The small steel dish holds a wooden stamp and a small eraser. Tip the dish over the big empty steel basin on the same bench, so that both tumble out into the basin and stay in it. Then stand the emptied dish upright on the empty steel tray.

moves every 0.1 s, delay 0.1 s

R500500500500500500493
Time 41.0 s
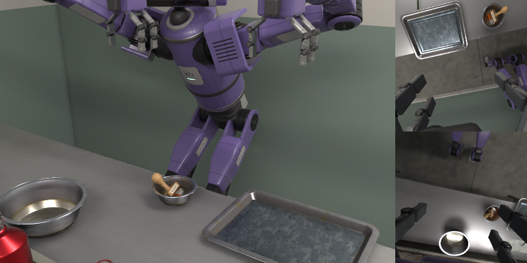C523 R446565565500600500583500444128e378522611 L546563507500600500417500555128e599539559

R501501499500502500500
R501502498499505500485
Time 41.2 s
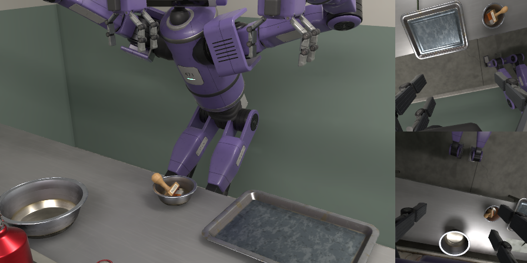C523 R446565565500600500583500444128e378522611 L546563507500600500417500555128e599539559

R503504495498511499500
R504507493497517498479
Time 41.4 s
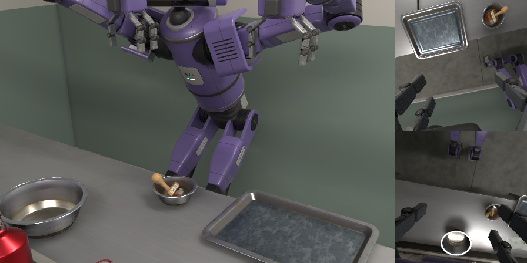C523 R446566565500600499580499440124e378522611 L546563507500600500417500555128e599539559

R505511491497523497500
R507513489496527496492e501497502
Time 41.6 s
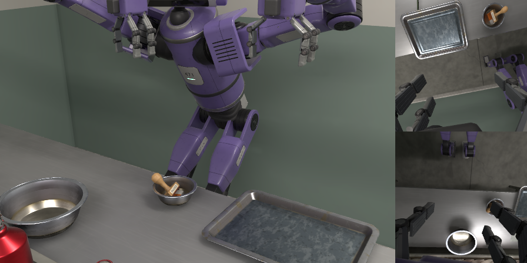C523 R447568563502600497570496428106e378522611 L546563507500600500417500555128e599539559

R508515488496529496500e501496502
R507515488496530495491e501498501
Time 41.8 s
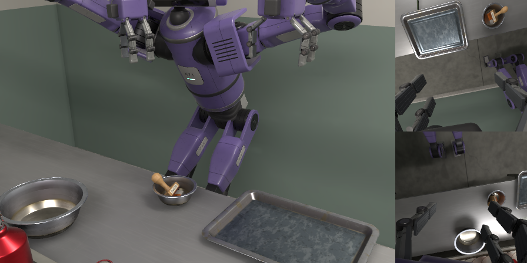C523 R449571560503600493552492415098e378521612 L546563507500600500417500555128e599539559

R507516488496530494500e500500501
R507518488496530494492
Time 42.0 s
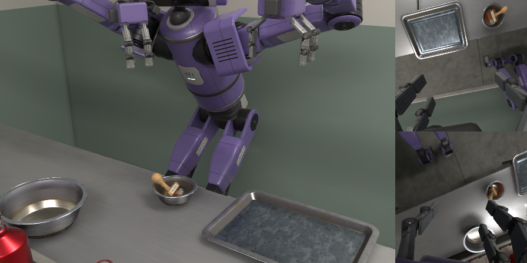C523 R451574558505599490531489406091e378521612 L546563507500600500417500555128e599539559

R507519488497530493500
R507519488497530492492
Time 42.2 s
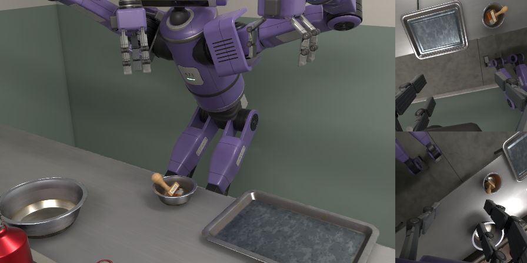C523 R452578555507599486508485401084e378521612 L546563507500600500417500555128e599540559

R506519489497530492500e500500500
R507520490497530492492e501499499
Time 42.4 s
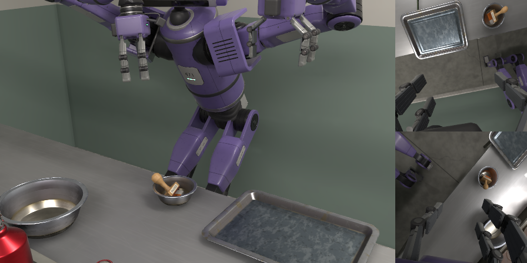C523 R454583552509598482484483403077e378522611 L546563507500600500417500555128e599540559

R507520489498530491500e500501498
R506521489498529490492e500503497
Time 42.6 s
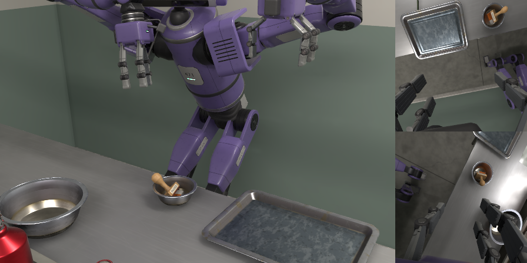C523 R456587550510597478461483409069e379521610 L546563507500600500417500555128e599540559

R506521489498529489500e500504496
R506521491499529489492e500505495
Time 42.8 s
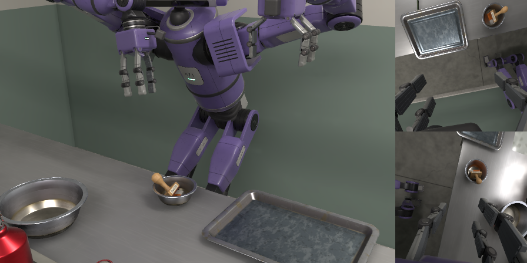C523 R457592547512596474441486420062e379522610 L546563507500600500417500555128e599540559

R506521491499529488500e500505495
R506522490499529488492
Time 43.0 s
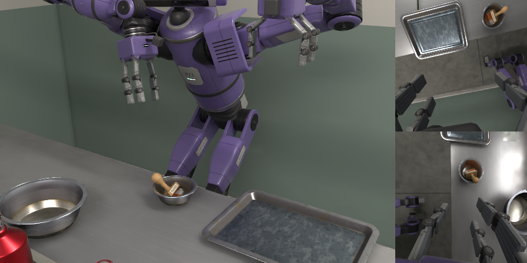C523 R458597545514595471424492436055e379523608 L546563507500600500417500555128e599540559

R506522491500528488500
R505522491500528487492
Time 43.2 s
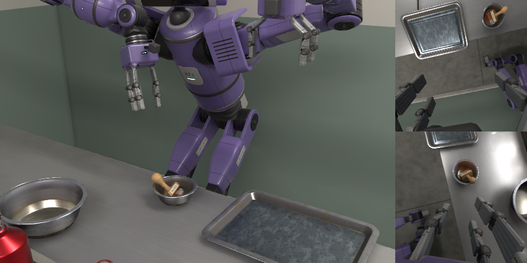C523 R460602543516593467411499454047e379524607 L546563507500600500417500555128e599539559

R505521491500528486500
R505521492500528486492e499511492
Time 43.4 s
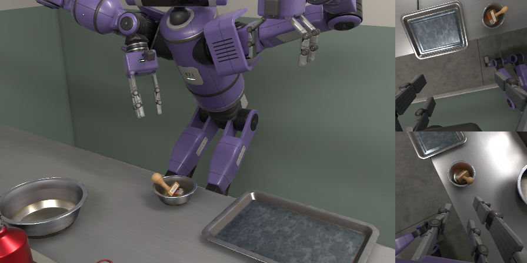C523 R461607541518591464404509474040e379527605 L546563507500600500417500555128e599539559

R505521492500528485500e499512492
R504521492501527485492e497516492
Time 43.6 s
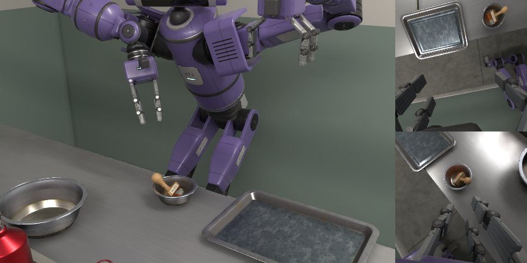C523 R462611539520589460402519494033e379529603 L546563507500600500417500555128e599539559

R504520492501527484500e496522491
R504520493501527484500e495525491
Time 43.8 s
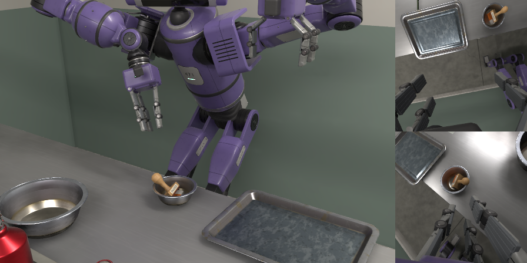C523 R463616538522587457406530514025e379533601 L546563507500600500417500555128e599539559

R504519493502526483500e493528493
R504518493502526483500e492530494
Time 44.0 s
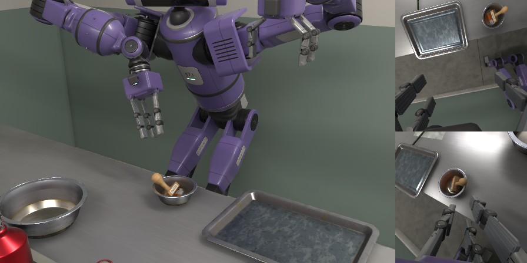C523 R464620536523585453415541533025e378538599 L546563507500600500417500555128e599539559

R503517494502525483500e491533496
R503517495502524483500e491533497
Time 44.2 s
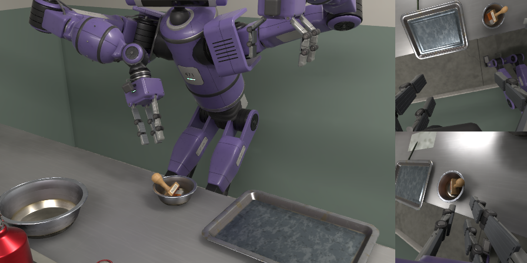C523 R465624535525583450429551549025e376545597 L546563507500600500417500555128e599540559

R502514495502521484500e492530500
R502511497502517487500e495525500
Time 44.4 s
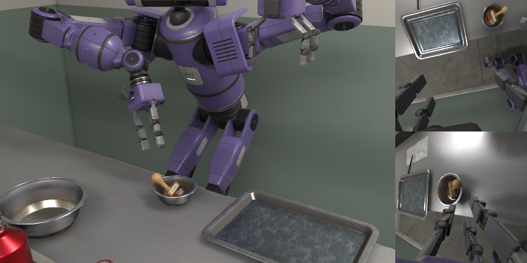C523 R465628533526581447446558561025e375552597 L546563507500600500417500555128e599540559

R501507497501512490500
R501505499501508494500
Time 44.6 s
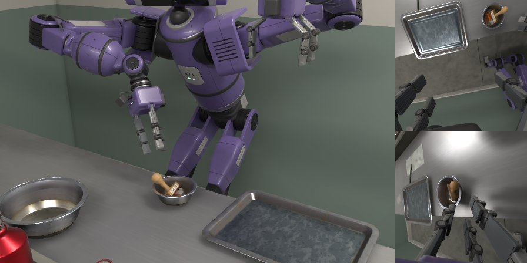C523 R466630533527579445459561568025e374558597 L546563507500600500417500555128e600539560

R500502499500504497500
hold
